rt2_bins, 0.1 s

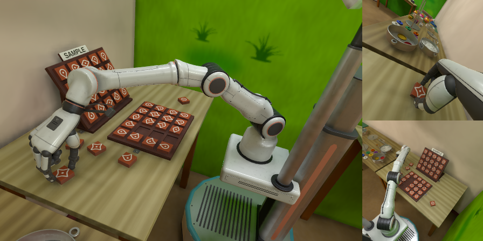R 671 532 28, 0 3 -100, 22 98 3, 27, tips 21 31 177, 21 97 179, 9 62 105, -14 57 94, -31 56 84. Base. Camera 229 924 602, 19 -82 -55, -94 -31 14

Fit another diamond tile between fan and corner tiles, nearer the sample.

0 128 128 128 128 128 126 233 128 133 127 128 125 128 128 128 126 128 128 127 128 128 126 128 128 128
